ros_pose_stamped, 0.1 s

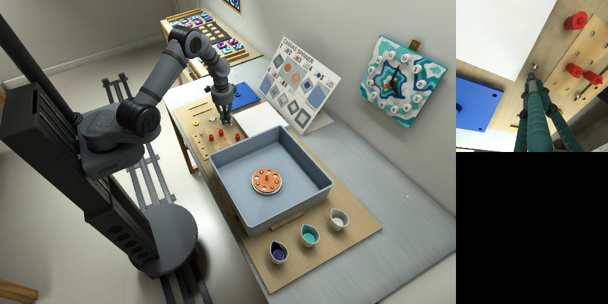R 550 108 849, 0 0 -100, -32 -95 0, 15. Base. Camera 228 -768 1737, 21 60 -77, 90 -43 -9
pose: {position: {x: 0.5505, y: 0.1084, z: 0.8489}, orientation: {x: -0.987, y: 0.162, z: 0.000, w: 0.000}}
gripper: {position: 0.0147}
base: {forward: 0.0000, left: 0.0000, turn_left: 0.000}

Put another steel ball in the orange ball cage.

pose: {position: {x: 0.5512, y: 0.1065, z: 0.8669}, orientation: {x: -0.987, y: 0.161, z: 0.000, w: 0.000}}
gripper: {position: 0.0089}
